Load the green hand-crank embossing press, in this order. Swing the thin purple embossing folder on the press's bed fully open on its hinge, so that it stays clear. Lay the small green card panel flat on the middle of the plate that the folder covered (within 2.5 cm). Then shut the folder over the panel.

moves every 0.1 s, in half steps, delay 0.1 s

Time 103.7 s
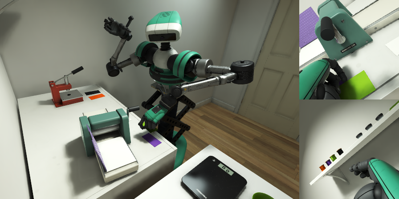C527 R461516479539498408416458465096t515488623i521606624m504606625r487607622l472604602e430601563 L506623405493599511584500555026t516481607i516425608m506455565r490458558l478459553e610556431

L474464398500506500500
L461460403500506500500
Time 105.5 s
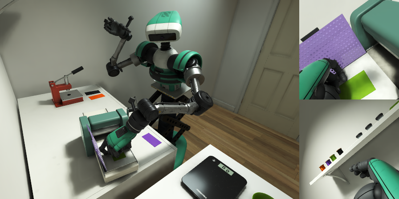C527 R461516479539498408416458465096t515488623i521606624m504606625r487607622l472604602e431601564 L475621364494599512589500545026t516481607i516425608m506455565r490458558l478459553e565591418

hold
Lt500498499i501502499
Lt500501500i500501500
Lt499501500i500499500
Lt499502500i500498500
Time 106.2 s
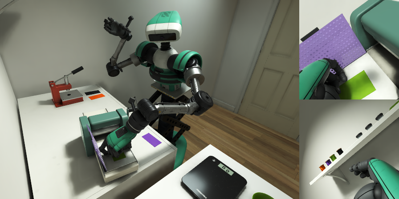C527 R461516479539498408416458465096t515488623i521606624m504606625r487607622l472604602e431601564 L475621364494599512589500545027t515482606i516424608m506455565r490458558l478459553e565591418

Li499497500
hold
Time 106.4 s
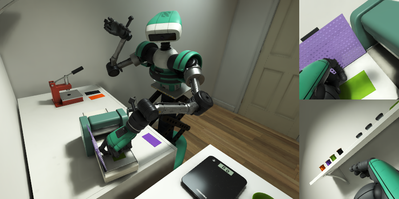C527 R461516479539498408416458465096t515488623i521606624m504606625r487607622l472604602e431601564 L475621364494599512589500545030t516484607i516422608m506455565r490458558l478459553e565590418

Lt499500500i500499500
hold
L502496500
L502488500
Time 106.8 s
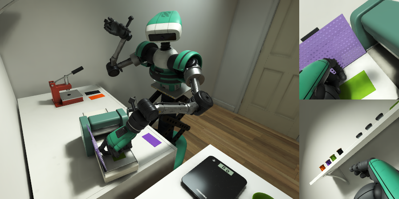C527 R461516479539498408416458465096t515488623i521606624m504606625r487607622l472604602e431601564 L475621364494599512589500545031t515484607i516421608m506455565r490458558l478459553e565590418

L504476502498500502500t501500500m500500502r500501502l500501501
L505466505493498505500m500501505r500500503l500501504
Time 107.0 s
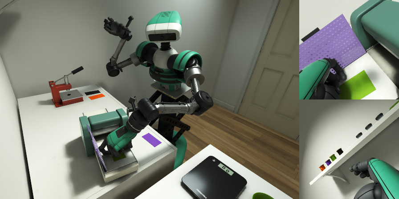C527 R461516479539498408416458465096t515488623i521606624m504606625r487607622l472604602e431601564 L475619364494599512589500545031t515484607i516421608m506455565r490458558l478459553e565590418

L509462507487496508500t501501500m500500506r500501504
L513458508480494514500m500500506
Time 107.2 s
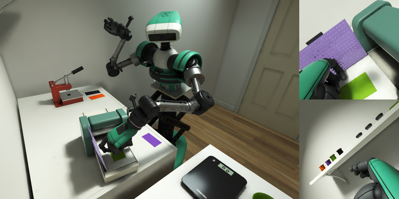C527 R461516479539498408416458465096t515488623i521606624m504606625r487607622l472604602e431601564 L476616364492599509589503546030t516484607i516421608m506456568r490459560l478460555e569590418

L515462510478494515500m500500505r500500502l501500502
L513470510478494515500r500500502
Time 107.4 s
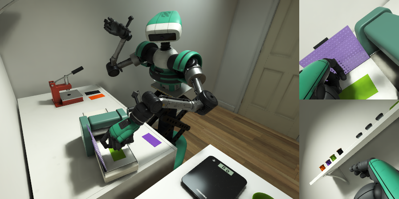C527 R461516479539498408416458465096t515488623i521606624m504606625r487607622l472604602e431601564 L477611365487599501587511547031t516485607i516421608m506456572r490459562l478460556e575589418

L509482509482494512500l500500502
L505492505487496508500r500500502
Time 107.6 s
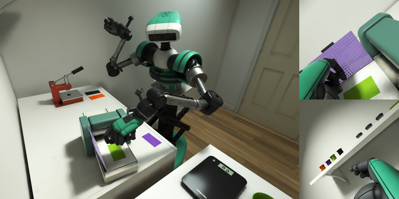C527 R461516479539498408416458465096t515488623i521606624m504606625r487607622l472604602e431601564 L478609366482598493586519548031t516485607i516421608m506456574r490459563l478460557e580589419

L504498502493498505500r500500502l500500501
hold
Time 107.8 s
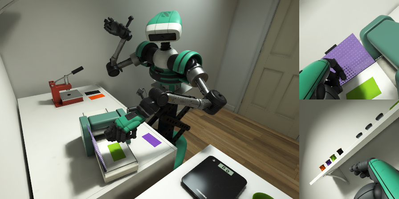C527 R461516479539498408416458465096t515488623i521606624m504606625r487607622l472604602e431601564 L479608366480597488584523548031t516485607i516421608m506456574r490459564l478460558e582589419

Lr500500502l501501501
hold
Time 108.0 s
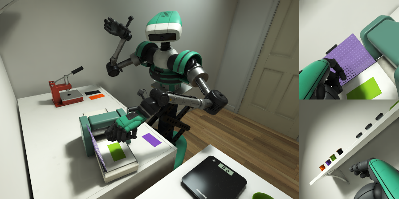C527 R461516479539498408416458465096t515488623i521606624m504606625r487607622l472604602e431601564 L479608366479597488584524549031t516485607i516421608m506456574r490459566l478460559e582589420

L500498502
Lt500500501i500499502m500500501
Lt501504508i500494510m500499512r500500503l500500501
Lt502513514i502484516m499491532r500501523l502503513
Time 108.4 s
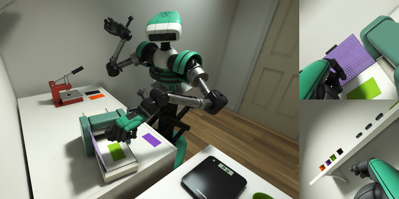C527 R461516479539498408416458465096t515488623i521606624m504606625r487607622l472604602e431601564 L479608366479597488584524549033t516486609i516419611m506456577r490459567l478461560e582589420

L500500500t498522515i504479514m498463547r498477549l499491538
Lt498522508i504484507m498441538r497445552l494461547
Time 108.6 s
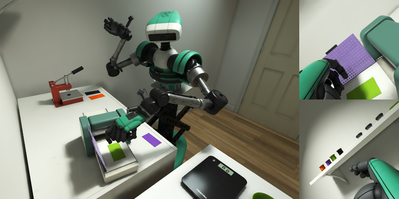C527 R461516479539498408416458465096t515488623i521606624m504606625r487607622l472604602e431601564 L479608366479597488584524549056t517497621i517405623m505448606r490460590l480464575e582589419

Lt499514502i504493502m499447519r498441533l491434529
Lt500507499i502495500m500473503r500458509
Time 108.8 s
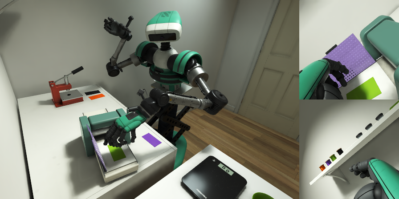C527 R461516479539498408416458465096t515488623i521606624m504606625r487607622l472604602e431601564 L479608366479597488584524549093t515509623i520397625m504405626r487415624l473428609e582589419

Lm500489499r500479498l498469493
Lm500496500r500489498l501490495
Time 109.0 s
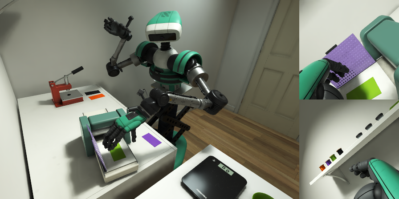C527 R461516479539498408416458465096t515488623i521606624m504606625r487607622l472604602e431601564 L479608366479597488584524549096t516512623i521395624m504397625r488400623l471399604e582589419

Ll501496498
Ll501499500
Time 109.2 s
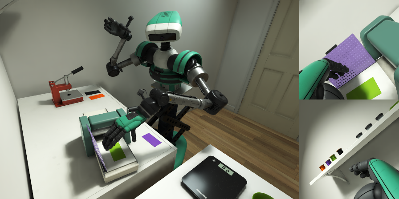C527 R461516479539498408416458465096t515488623i521606624m504606625r487607622l472604602e431601564 L479608366479597488584524549096t516512623i521395625m504394625r487394622l472395602e582589419

L500496500t500497501i500504501m500504500r500503500l500502501
L498488500498500504500t499491501i500509501m500510500r500510500l500506504
L494474497495500509500t499489501i500511500m500512500r500512500l500508504
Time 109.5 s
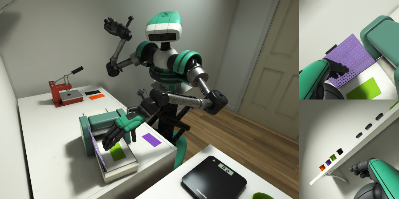C527 R461516479539498408416458465096t515488623i521606624m504606625r487607622l472604602e431601564 L479608366479597488584524549096t516511623i521399626m504396625r487395622l472397603e582589419

L491456495490500515500t500488500m500512500r500512500
L483442490487500521500t500488500i500508499m500512500r500512500l500508503
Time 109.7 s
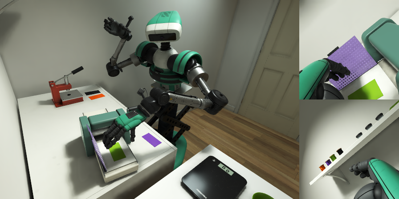C527 R461516479539498408416458465096t515488623i521606624m504606625r487607622l472604602e431601564 L478605366475596486583528548082t515503624i521407626m504404625r487404622l472404606e583588420

L471440486483500526500t500488500i500511500m500512500r500512500l500509502e500496498
L462444479482500532500t500486500i500513500m500512500r500512500l500512501
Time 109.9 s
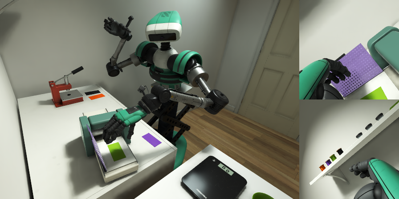C527 R461516479539498408416458465096t515488623i521606624m504606625r487607622l472604602e431601564 L476598364468593481580537546070t515496624i521410625m504411625r487411622l473409609e583588419

L453456474482502532500t500488500i500512500m500512500r500512500l500509500
L447472471482502532500t500489500i500512500m500512500r500512500
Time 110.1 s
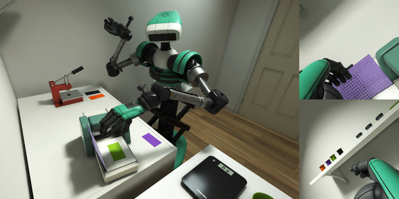C527 R461516479539498408416458465096t515488623i521606624m504606625r487607622l472604602e430601563 L471592362458587476576549544054t515488624i521419625m504419625r487418622l473418611e581589419

L443488471483500528500t500491500i500512500m500512500r500512500l499507499
L449502474485500522500t500491500i500505500m500505500r500505500l499509500
